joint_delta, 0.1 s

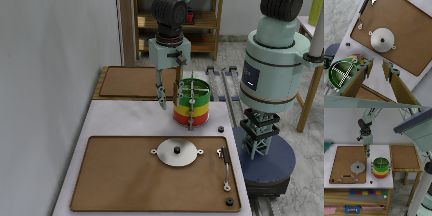R joints -21 35 112 0 35 -69, 683 245 178, -2 -1 -100, 100 -1 -2, 39. Torso joints 149. Base. Camera 1088 1148 867, -31 -75 -59, -92 38 0

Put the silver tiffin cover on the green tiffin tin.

R471535480502471597499 B500500500
